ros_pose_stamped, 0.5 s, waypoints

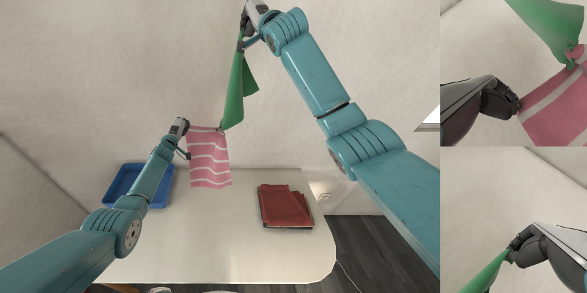R 724 -78 909, 81 17 -56, 55 12 83, 0, tips 15 46 121, 22 55 126, 6 54 124. L 724 156 540, 81 -14 -57, -56 10 -82, 0, tips 21 -48 121, 22 -58 127, 5 -44 120. Base. Head 0 42. Camera 93 0 987, 74 0 -67, 0 -100 0
right_pose: {position: {x: 0.7241, y: -0.0775, z: 0.9086}, orientation: {x: 0.555, y: 0.687, z: 0.365, w: 0.295}}
right_gripper: {position: 0.0000}
right_thumb: {thumb_x: 0.0147, thumb_y: 0.0463, thumb_z: 0.1214}
right_index: {index_x: 0.0216, index_y: 0.0548, index_z: 0.1256}
right_middle: {middle_x: 0.0055, middle_y: 0.0541, middle_z: 0.1243}
left_pose: {position: {x: 0.7241, y: 0.1556, z: 0.5404}, orientation: {x: -0.569, y: 0.680, z: -0.353, w: 0.297}}
left_gripper: {position: 0.0000}
left_thumb: {thumb_x: 0.0212, thumb_y: -0.0477, thumb_z: 0.1214}
left_index: {index_x: 0.0218, index_y: -0.0576, index_z: 0.1266}
left_middle: {middle_x: 0.0053, middle_y: -0.0440, middle_z: 0.1197}
base: {forward: 0.0000, left: 0.0000, turn_left: 0.000}
head: {pan: 0.000, tilt: 0.734}

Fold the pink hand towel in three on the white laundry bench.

right_pose: {position: {x: 0.7247, y: -0.0783, z: 0.8560}, orientation: {x: 0.556, y: 0.686, z: 0.365, w: 0.296}}
right_thumb: {thumb_x: 0.0205, thumb_y: 0.0758, thumb_z: 0.1037}
right_index: {index_x: 0.0193, index_y: 0.0299, index_z: 0.1120}
right_middle: {middle_x: 0.0048, middle_y: 0.0436, middle_z: 0.1185}
left_pose: {position: {x: 0.7247, y: 0.1552, z: 0.4881}, orientation: {x: -0.569, y: 0.680, z: -0.354, w: 0.297}}
left_thumb: {thumb_x: 0.0208, thumb_y: -0.0768, thumb_z: 0.1033}
left_index: {index_x: 0.0185, index_y: -0.0278, index_z: 0.1111}
left_middle: {middle_x: 0.0047, middle_y: -0.0426, middle_z: 0.1190}
base: {forward: 0.0000, left: -0.0001, turn_left: 0.000}
